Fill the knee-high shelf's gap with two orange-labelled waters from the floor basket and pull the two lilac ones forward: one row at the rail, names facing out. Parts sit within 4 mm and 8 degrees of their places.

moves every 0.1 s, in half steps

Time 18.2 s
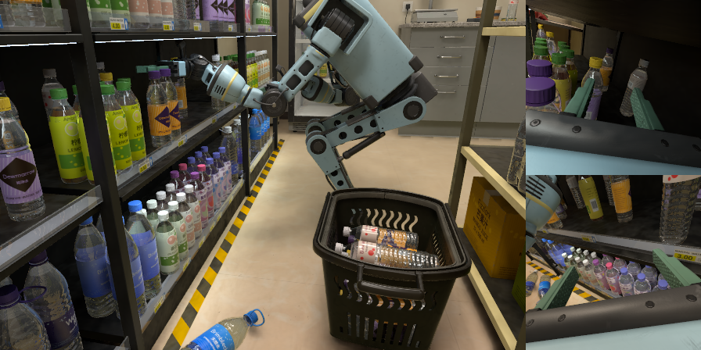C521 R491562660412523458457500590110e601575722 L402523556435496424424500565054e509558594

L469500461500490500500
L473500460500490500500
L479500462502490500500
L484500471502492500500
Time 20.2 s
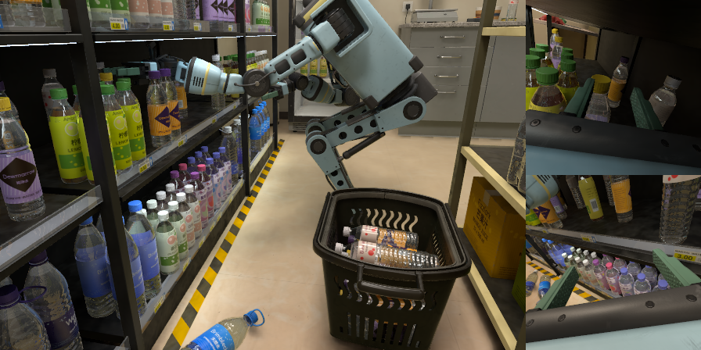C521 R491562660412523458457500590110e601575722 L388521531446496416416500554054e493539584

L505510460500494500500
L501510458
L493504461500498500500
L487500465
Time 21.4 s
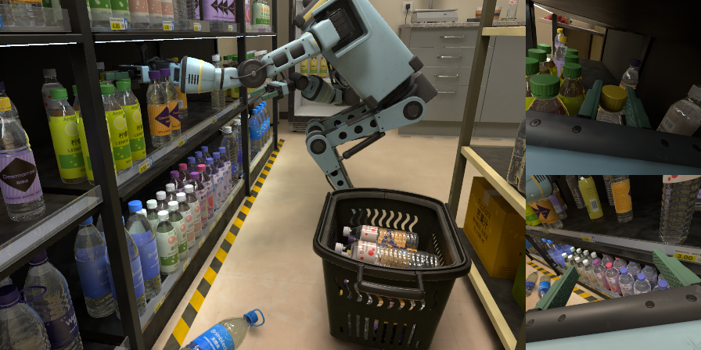C521 R491562660412523458457500590110e601575722 L386523518449497414414500551032e490531578

hold
hold
hold
R501504508 L500498500
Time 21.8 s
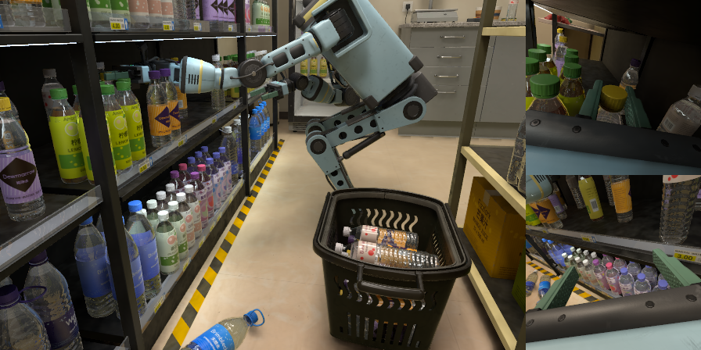C521 R491562660412522458457500590110e601575722 L386523518449497414414499551031e490531578

R503508518 L500496500
R505512533 L500492502
R506518545 L501488508498502500500
R506518547 L502486524498504500500
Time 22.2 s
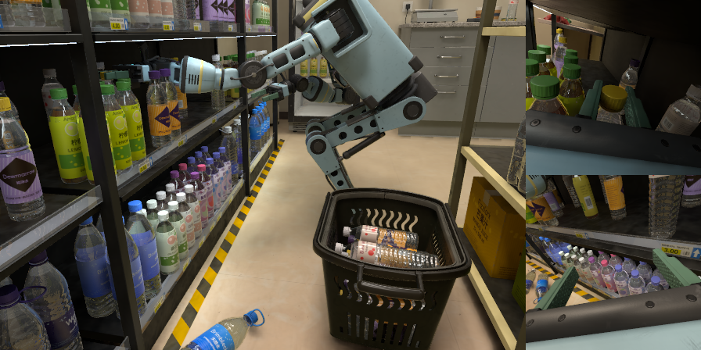C521 R492566667412523458457500590110e603574729 L386522519448497414414500552031e491532578

R507516539 L503488540500506500500
R504510524 L506490555500508500500
R501506512 L511492563500508502500
L519496566500508502500
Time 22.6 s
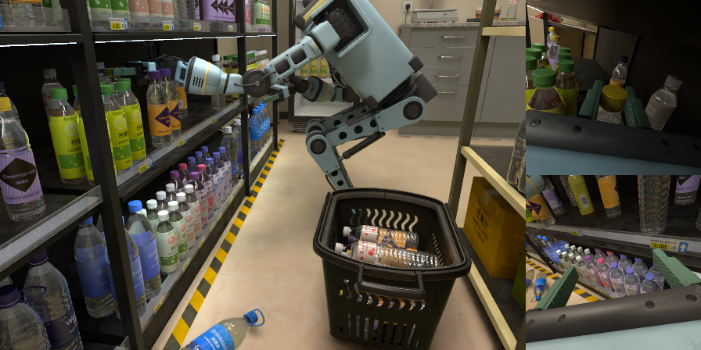C521 R493567672412522458457500590110e604572735 L387521530444497417417500556031e494539583

L525496564498506500500
R502500500 L533496561498504500500
L539494561
L543496562500502502500
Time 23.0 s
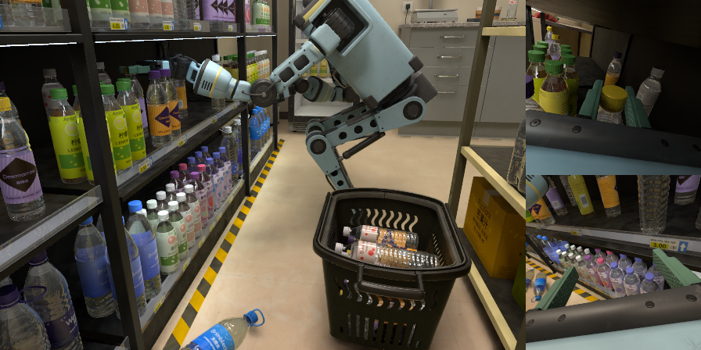C521 R493567672412522458457500590110e605572735 L395521545441497419419500559031e500549590

L547496562
L547496562
L545496562498498500500
L545496564
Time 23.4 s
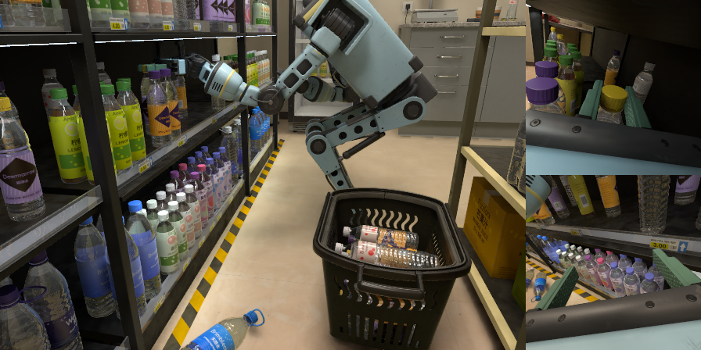C521 R493567672412523458457500590110e605572735 L405522558441497419419500559031e507557597

L545496564500496500500
L543496566
L541496565498496502500
L541498567
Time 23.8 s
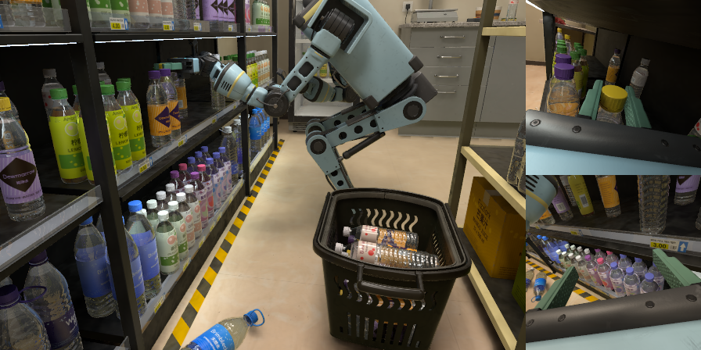C521 R493567672412522458457500590110e605572735 L414522571442497418418500558031e513561606

L539496567500496500500
L537498569
L533496569500498500500
L530498571e512502525
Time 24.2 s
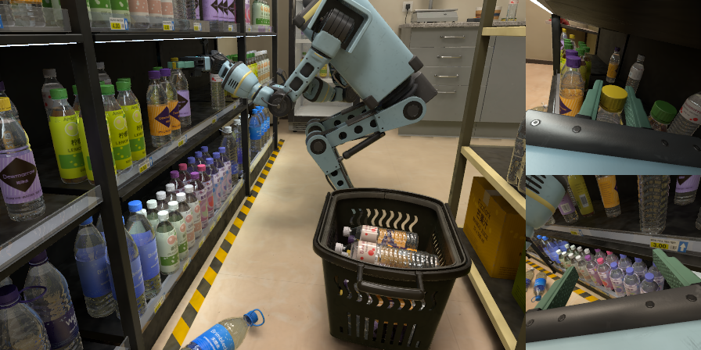C521 R493567672412522458457500590110e605572735 L423521588444497417417500556031e518562614

L528496571500496500500e503500508
L528498571e503498514
L525498566e501496514
L518504552498498500500e496498502
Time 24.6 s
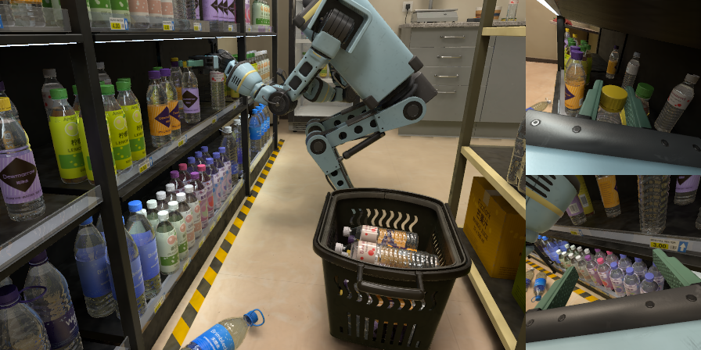C521 R493567672412522458457500590110e605572735 L428521603445497416416500555031e519562618

L511506533e496498498
L505508514
L502506504
L500504500
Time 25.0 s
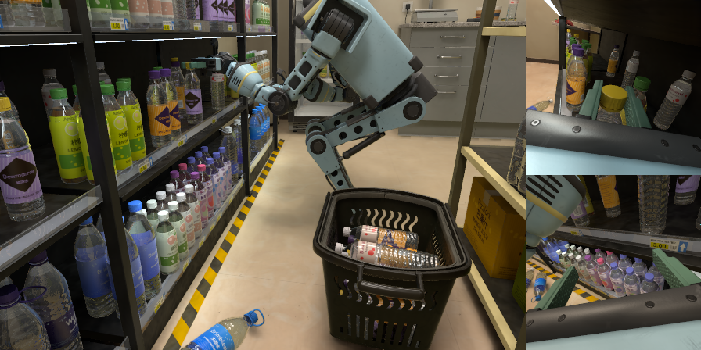C521 R493567672412522458457500590110e605572735 L430523605446497416416500554031e519562617

L500502500500500500519
hold
hold
L500502498500500500500
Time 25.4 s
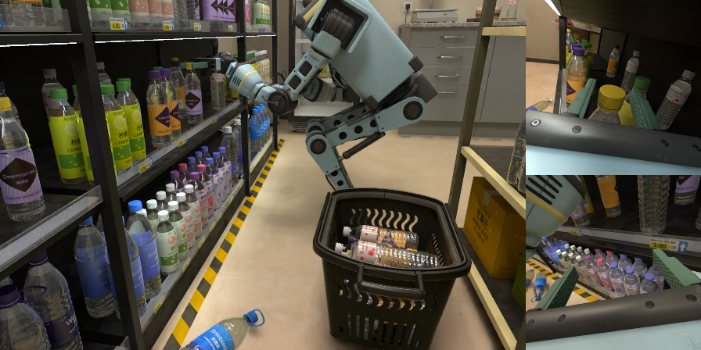C521 R493567672412522458457500590110e605572735 L430523605446497416416500554050e519562617

L500502500
hold
hold
hold
L505500506500504500500
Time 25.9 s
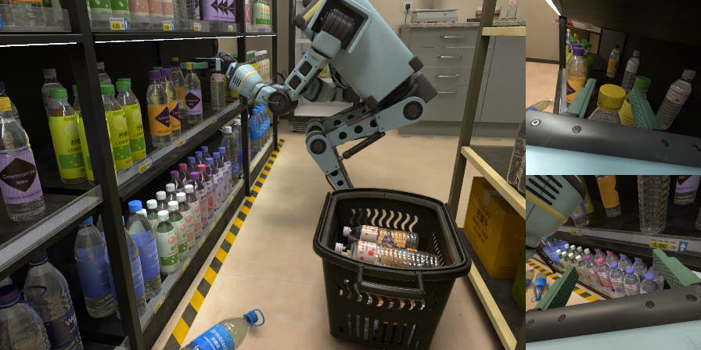C521 R493567672412522458457500590110e605572735 L430524605446496416416500554050e519562617

L513500517500508500500
L525500534500516500500
L535502545500524500500
L543510540502528496500
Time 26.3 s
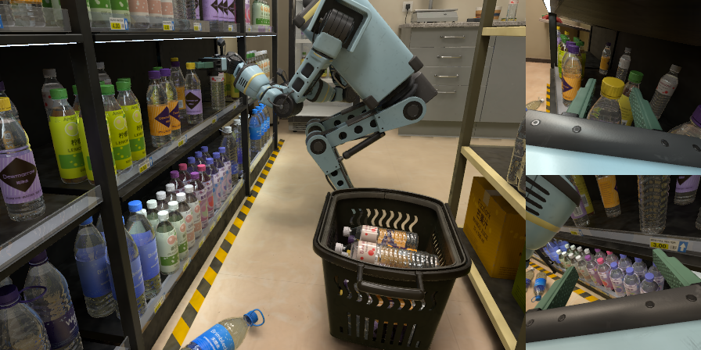C521 R493567672412522458457500590110e605572735 L435524612437497423423500563050e526566618

L547520520505530490500
L547532488509528483500
L548546458512524477500
L545554435512520475500e564530449
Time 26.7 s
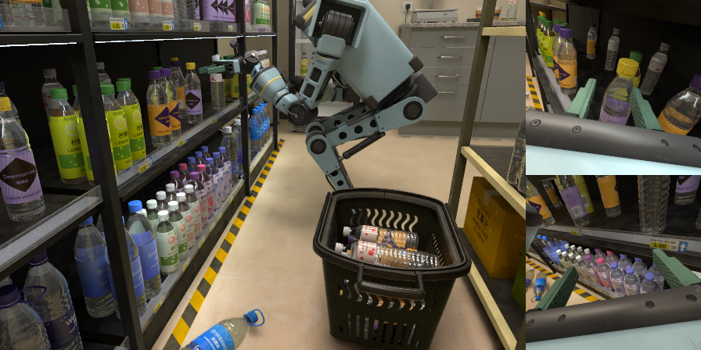C521 R493567672412522458457500590110e605572736 L445531610422510438438504578050e541573613

L544558425510518473500e561526441
L544558421510518471500e559520441
L546560423513518469500e557514440
L548560424515518469500e553510434
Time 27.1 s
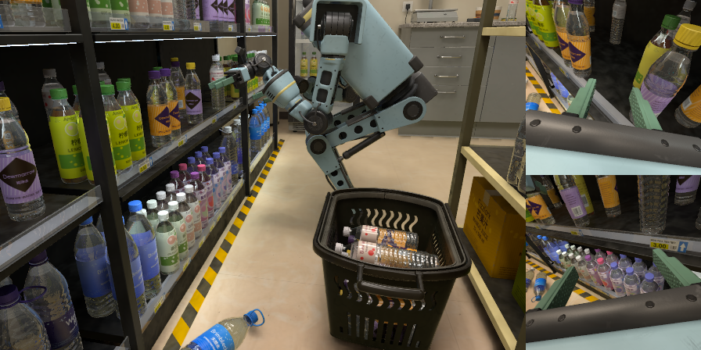C521 R493567672412522458457500590110e605572736 L454544594419532451451509587050e554578600

R500500500 L548558424514520471500
L546558425512520471500
L548558426513518469500
L548560426513518469500
